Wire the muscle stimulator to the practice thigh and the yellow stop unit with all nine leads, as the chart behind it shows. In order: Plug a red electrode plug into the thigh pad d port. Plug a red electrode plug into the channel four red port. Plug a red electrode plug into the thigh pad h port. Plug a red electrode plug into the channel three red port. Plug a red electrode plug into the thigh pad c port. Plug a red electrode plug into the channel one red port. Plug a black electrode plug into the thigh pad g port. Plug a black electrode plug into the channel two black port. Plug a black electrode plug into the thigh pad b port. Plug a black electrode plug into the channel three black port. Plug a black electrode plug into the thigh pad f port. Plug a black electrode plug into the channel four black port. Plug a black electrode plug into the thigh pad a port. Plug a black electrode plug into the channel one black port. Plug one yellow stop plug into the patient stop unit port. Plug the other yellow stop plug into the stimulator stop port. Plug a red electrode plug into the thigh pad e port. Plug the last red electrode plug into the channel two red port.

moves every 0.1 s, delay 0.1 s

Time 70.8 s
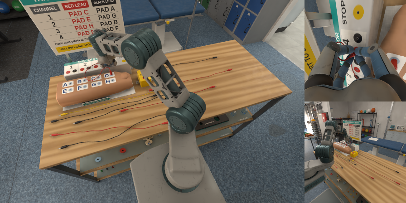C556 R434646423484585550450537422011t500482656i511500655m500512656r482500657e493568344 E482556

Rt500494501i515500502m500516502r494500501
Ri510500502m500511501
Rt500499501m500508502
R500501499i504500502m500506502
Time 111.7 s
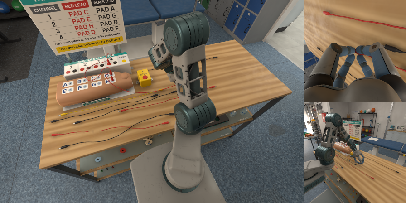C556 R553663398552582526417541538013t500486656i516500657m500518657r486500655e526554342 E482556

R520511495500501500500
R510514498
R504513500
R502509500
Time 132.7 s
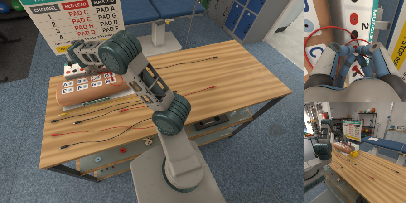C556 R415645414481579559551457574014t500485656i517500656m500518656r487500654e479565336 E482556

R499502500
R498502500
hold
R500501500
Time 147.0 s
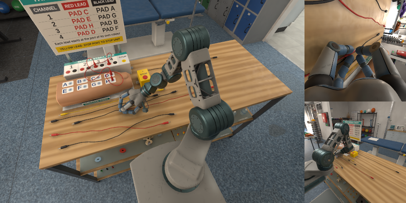C556 R460669353424560476438443554015t500482656i515500655m500516655r482500656e532570354 E482556

R500482500m500502501
R501486500
Rm500501500
Rr502500499
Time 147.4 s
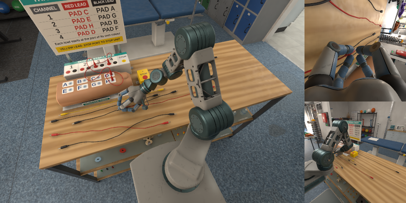C556 R460664353424560476438443554017t500481657i516500656m500517656r482500656e534565351 E482556

hold
hold
R499483505503500501500
R497466510506499501500
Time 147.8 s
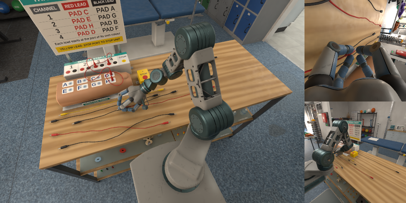C556 R460663353424560476438443554017t500481657i516500656m500517655r482500656e534565351 E482556

R493455511509498499500
R486453510511497497500
R476457503513495494500
R467463494513493492500
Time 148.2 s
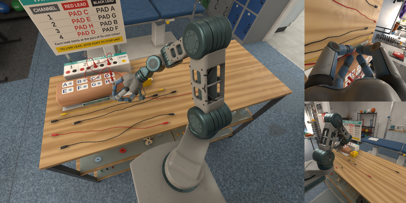C556 R454642357427567483433438541017t500481657i516500656m500517655r482500656e536553334 E482556

R460471485513493490500t500502499i499500499m500499500r503500499
R458479477512493488500r502500499
R459484469511493487500
R461488464509492487500
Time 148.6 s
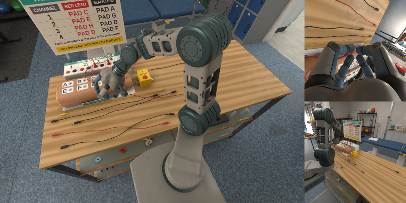C556 R439633350439579488421443524016t500482656i515500655m500517655r482500656e531549325 E482556

R466492459508492488500r503500499
R471494455508493488500i501500501r502500499
R477495451508492488500
R483495449507491487500
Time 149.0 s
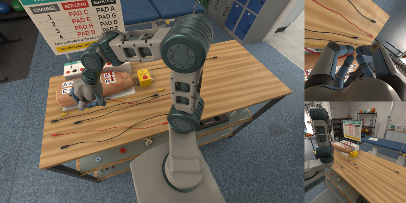C556 R425630329458591492409459506016t500482656i516500655m500517655r482500656e518547318 E482556

R490496452507491487500i499500500r503500499
R496495457508490488500t500503499i498500499m500499499
R500495467509489489500m500498499r504500498
R501495479510488489500i498500499
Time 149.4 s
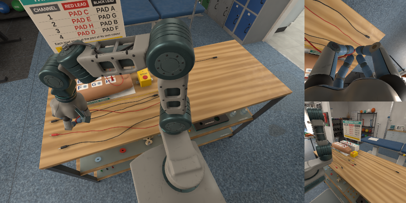C556 R423628313474597497404474491015t500482656i515500655m500516655r482500656e511547314 E482556

R495495494510487490500
R489495507510486492500
R489495521511487494500
R491495531512487495500
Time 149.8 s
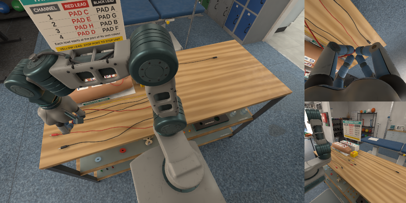C556 R420625312487599508405490469014t500482656i514500655m500515654r483500656e501548310 E482556

R495495541513486497500
R498495548513486498500
R501495553513488500500
R503496555513489501500
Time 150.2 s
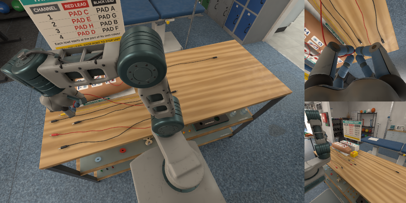C556 R419623330488597522413500450014t500482656i514500655m500515654r483500656e496549310 E482556

R505497556513489501500
R506497556512490501500
R506498556512490500500
R505499556512490500500
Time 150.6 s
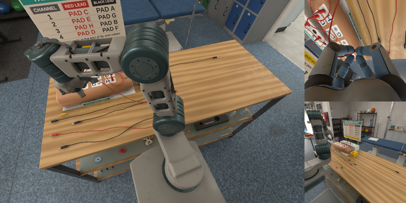C556 R420621356482591537424511436014t500482656i514500655m500515654r483500656e498549314 E482556

R505501555513490499500
R506504556513489498500
R505509555513489497500e501507516
R505513552513489496500
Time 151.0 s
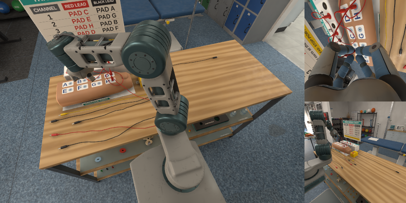C556 R422623379478584549435525428014t500482656i514500655m500515654r482500656e498551320 E482556

R505522539510490495500
R503528525507492494500
R502527513505495494500
R501521506503497495500
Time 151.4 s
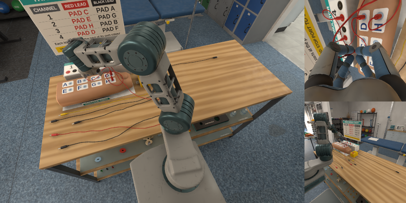C556 R423633391479581556447538425014t500482656i514500655m500515654r482500656e494554324 E482556

R501512502i501500500m500501500r503500499
Rt500501500i502500501m500502501r502500500
hold
hold
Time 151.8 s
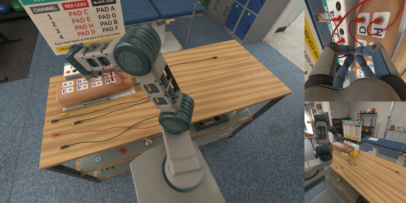C556 R424636391481580556448540424015t500482657i515500655m500516655r482500656e492555324 E482556

Rt500502499
R500500500
hold
hold
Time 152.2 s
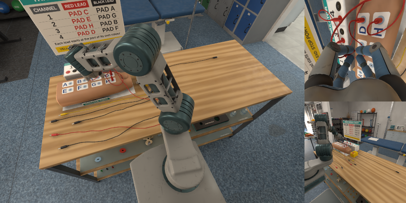C556 R423636391480580556448540424015t500482657i515500655m500516655r482500657e493555324 E482556

hold
R501506500502500500500
R501513499503500499500
R501516499503499499500
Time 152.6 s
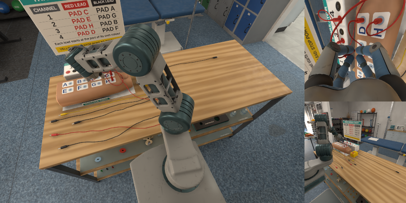C556 R424639391481579558449542425015t500482657i515500655m500516655r482500657e491556324 E482556

R501516499503499500500
R502512500502500500500
R501508500
R500504500
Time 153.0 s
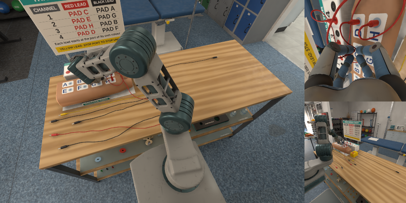C556 R424644391481577560449545426015t500482657i515500655m500516655r482500657e490557324 E482556

hold
R500500500
hold
hold
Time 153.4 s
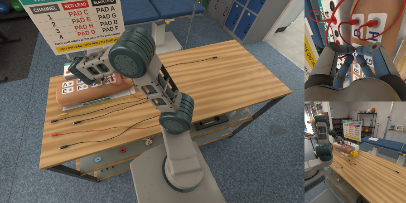C556 R424644391481577560449545426015t500482657i515500655m500516655r482500657e489557325 E482556

hold
hold
R500500500499500501500
R499501500498500501500t500503499i498500499m500498499r504500498
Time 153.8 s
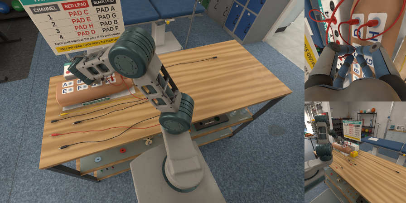C556 R424644391481578560449544426015t500482657i515500655m500516655r482500657e489557325 E482556

R499502501498500501500r505500498
R498502501
R499501501t500503499
R499501501i499500500m500499500
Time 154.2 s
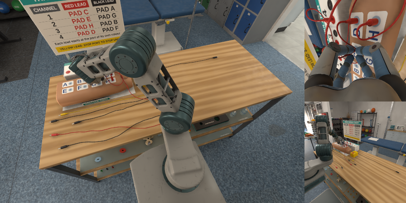C556 R423645391480579558449542425013t500483657i514500655m500515655r483500656e489557325 E482556

R499502501
hold
R500501499
hold
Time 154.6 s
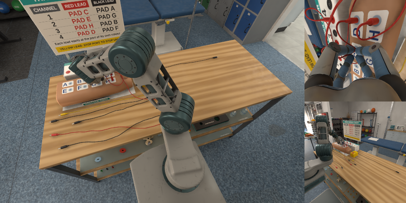C556 R423646392480579558449542425013t500483657i513500655m500514655r483500657e489558326 E482556

hold
hold
R502501501
R503502502
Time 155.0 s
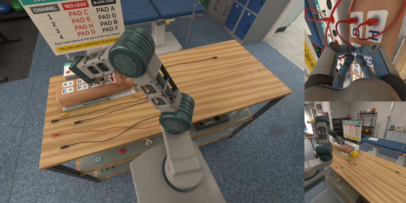C556 R423646392480578559449542425012t500483657i513500655m500514655r483500657e489558326 E482556

R503502501
R501502500
R498502499t500504498i498500499m500498499r507500497
R496502499t500505497i496500498m500496498r508500496
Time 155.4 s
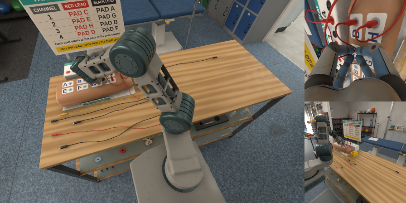C556 R424646392480578559449542425012t500483656i513500655m500514654r483500656e489558326 E482556

R496501499t500506498i495500498m500495498r509500496
Rt500501500i501500500m500500501r501500499
Ri501500501m500501501
hold
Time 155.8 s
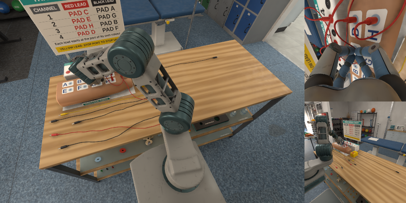C556 R423647391480579558449542425008t500486655i512500654m500513654r488500654e488558326 E482556

hold
R500500500t500498501i502500501m500503501r497500502
R501500499t500492502i508500502m500508502r492500503
Rt500489502i512500502m500511502r488500503
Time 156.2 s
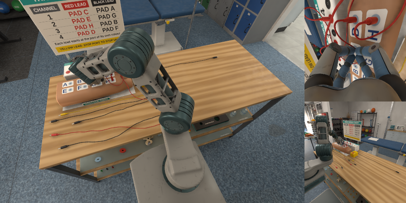C556 R423647391480579558449542425010t500485656i513500655m500515655r486500655e488558326 E482556

R500499499t500491501i511500502m500509502r490500502
Rm500506501
R500499500
R500499502i503500501
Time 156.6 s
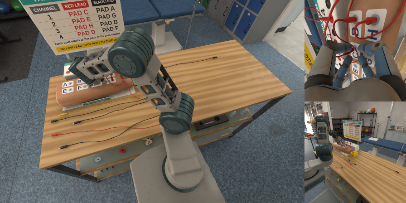C556 R423646391480579558449542425031t500475657i524500657m500525657r475500657e489558325 E482556

R500499503i503500501
R499500504497500499500
R499499506495500497500
R500498507494500496500
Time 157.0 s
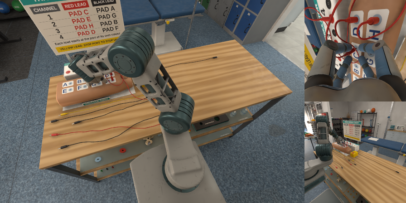C556 R423646392481580556449541424032t500475657i525500657m500525657r475500657e488558326 E482556

R500497506494500497500i501500500
R500497503496500498500i499500500
hold
R499500500
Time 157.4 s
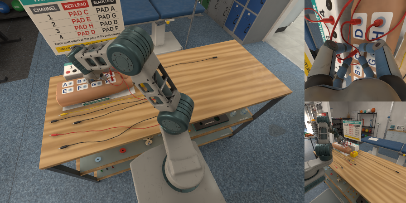C556 R423645394484585551451538422032t500475657i526500658m500525657r475500657e487559328 E482556

hold
hold
R499499501
R498499502
R498499502
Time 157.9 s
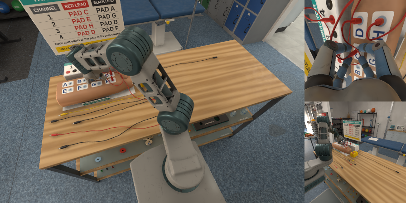C556 R422645395484585551451538422032t500475657i525500658m500526657r475500657e487559329 E482556

hold
hold
hold
Rt500503500i496500500m500497500r504500500
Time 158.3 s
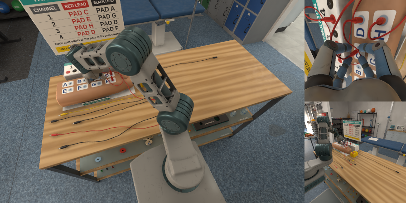C556 R422645395484585551451538422032t500475657i525500658m500526657r475500657e486559329 E482556

R500500500t500508500i493500499m500493500r507500500
Rt500506498i490500496m500491497r509500497
Rt500505500i495500500m500495500r505500500
Rt500504501i497500501m500496501r504500501
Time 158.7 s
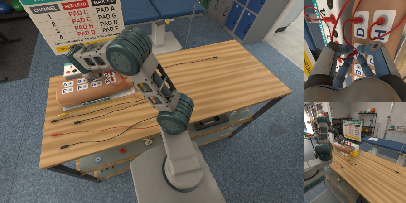C556 R422645395484585551451538422019t500481656i518500656m500519656r482500656e487559329 E482556

Rt500498501m500498501r498500501
Ri496500500m500496500
Rt500507497i491500496m500491496r510500496
Rt500515494i482500490m500482490r521500490
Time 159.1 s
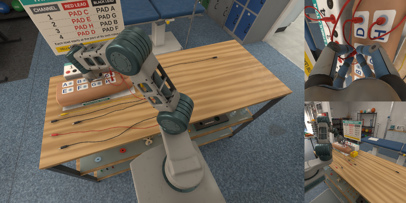C556 R422645395484585551451538422017t500480657i516500658m500517658r481500658e487559329 E482556

Rt500520490i475500484m500475484r529500484
hold
Rm500481488r526500484
hold
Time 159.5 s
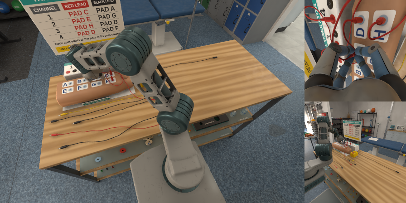C556 R422645395484585551451538422006t500485657i511500655m500510654r484500657e486559329 E482556

R500501500
Rt500516491i482500488m500484489r524500485
R500502500t500513494i487500492m500488493r520500489
hold
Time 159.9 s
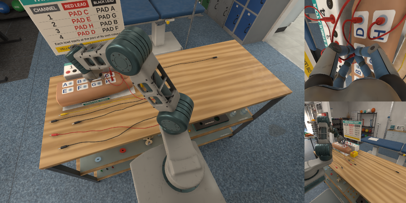C556 R422645395484585551451538422006t500484657i510500655m500509654r484500657e486559329 E482556

R501503501t500514493i485500491m500487492r521500488
R502505501t500516492i483500489m500484490r524500486
R502506501t500517490i480500487m500482488r526500484
R501507501
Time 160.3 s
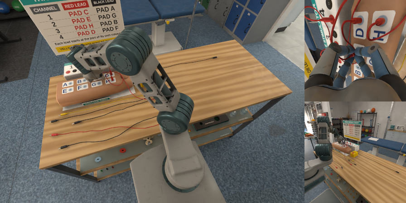C556 R422646395484585551451538422006t500484657i511500655m500510654r484500657e487559329 E482556

R501507500
R501508501
R501509501
R501510501
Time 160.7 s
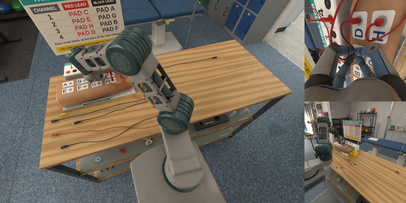C556 R422647395484584551450538422006t500484657i510500654m500509654r484500657e486559329 E482556

hold
R501507501
hold
hold
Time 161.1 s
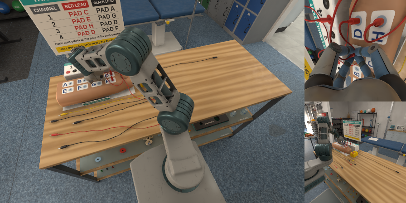C556 R422648395483584551450538422006t500484656i510500654m500509654r484500657e486560330 E482556

R500508502
R500509503
R502509503
R503509502
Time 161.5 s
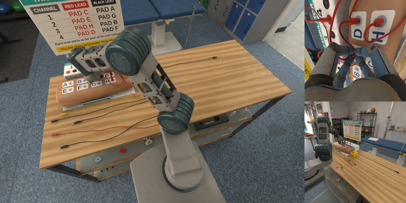C556 R422648395483584551450538422006t500485656i510500654m500509654r484500657e486560330 E482556

R502509500
R501509499
R499509500
R498509501
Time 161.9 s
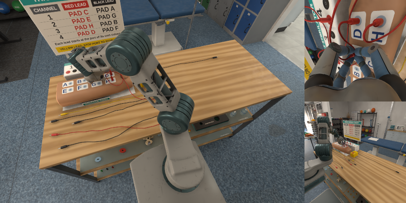C556 R422648395483584552450538422006t500484656i510500654m500509654r485500657e486560330 E482556

R499509501
R501509502
hold
hold
R501505502
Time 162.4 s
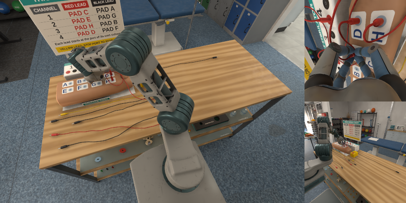C556 R422648395483584551450538422006t500484656i510500654m500509654r485500657e486560330 E482556

R501501502
R500499502
R500499501
hold
